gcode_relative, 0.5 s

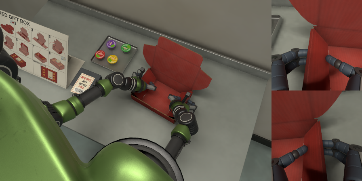R 590 -108 40, 71 7 -70, 8 -100 -1, 32, tips 0 -30 128, 12 19 128, -12 19 128. L 572 111 33, 71 4 -70, 7 -100 1, 36, tips 0 29 127, 12 -24 128, -12 -24 128. Base. Camera 59 -251 1147, 34 30 -89, 62 -79 -2

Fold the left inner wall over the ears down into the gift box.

T1 G91 G1 X0.4 Y-3.2 Z0.0 A0.0 B0.0 C0.0 S16.0
T1 M100 (thumb) 0.0 2.6 -1.8
T1 M100 (index) 0.0 -1.0 -0.2
T1 M100 (middle) 0.0 -3.3 -1.1
T2 G91 G1 X-0.2 Y5.7 Z0.4 A0.0 B0.0 C0.0 S19.5
T2 M100 (thumb) 0.0 -2.9 -1.4
T2 M100 (index) 0.0 1.9 -0.7
T2 M100 (middle) 0.0 1.4 -0.7
